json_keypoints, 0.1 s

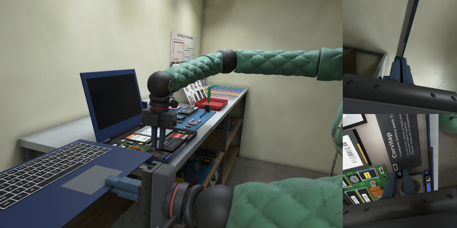R 735 225 30, 0 0 -100, -100 1 0, 15. L 654 613 88, 100 0 0, 0 0 100, 3. Base. Camera 392 999 343, 35 -91 -23, -93 -37 6
{"right": {"points": [735.3, 225.5, 149.7, 752.8, 225.3, 29.6, 717.6, 225.6, 29.7]}, "left": {"points": [534.1, 613.3, 88.9, 654.1, 613.4, 99.7, 654.0, 613.3, 77.1]}, "base": [0.0, 0.0, 0.000]}

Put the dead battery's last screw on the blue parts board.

{"right": {"points": [735.3, 225.9, 145.9, 753.0, 225.7, 26.0, 717.7, 226.0, 25.9]}, "left": {"points": [533.9, 613.2, 88.5, 653.8, 613.3, 99.4, 653.9, 613.3, 79.4]}, "base": [0.0, -0.1, 0.000]}
